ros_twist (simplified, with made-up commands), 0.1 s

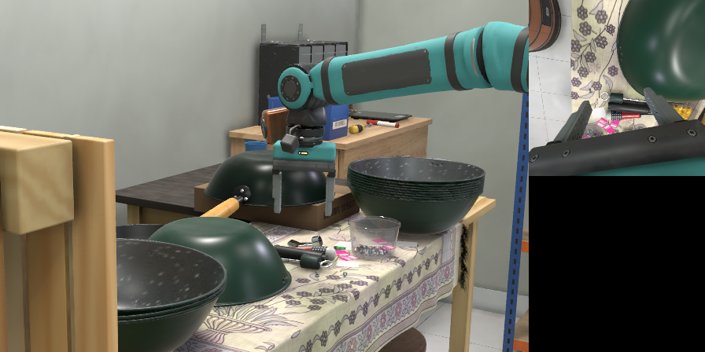R 711 411 136, 1 0 -100, 38 93 0, 84. Camera -719 845 492, 95 -24 -20, -24 -97 2

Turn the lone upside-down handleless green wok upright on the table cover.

twist: {linear: {x: 0.033, y: 0.212, z: 0.020}, angular: {x: -0.01, y: 0.00, z: 0.40}}
gripper: {position: 0.088}
